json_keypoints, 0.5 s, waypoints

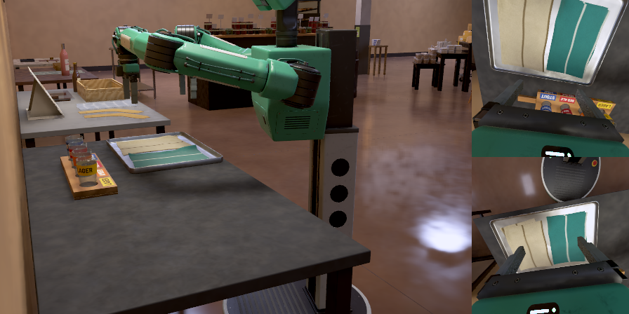R 386 -160 1082, 0 1 -100, -29 96 0, 110. L 590 -105 1079, 1 0 -100, -29 96 0, 110. Base. Camera 449 1636 1330, -13 -96 -27, -99 13 -1
{"right": {"points": [385.8, -160.3, 1201.6, 405.0, -221.8, 1081.4, 367.6, -97.3, 1081.9]}, "left": {"points": [589.1, -104.9, 1199.2, 571.6, -42.5, 1079.2, 608.9, -166.5, 1079.1]}, "base": [0.0, 0.0, 0.000]}

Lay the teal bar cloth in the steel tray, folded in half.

{"right": {"points": [386.2, -158.8, 1200.7, 405.4, -220.4, 1080.4, 367.9, -95.9, 1081.0]}, "left": {"points": [588.8, -103.2, 1199.1, 571.2, -40.5, 1079.1, 608.6, -165.0, 1079.0]}, "base": [-0.1, 0.0, 0.000]}
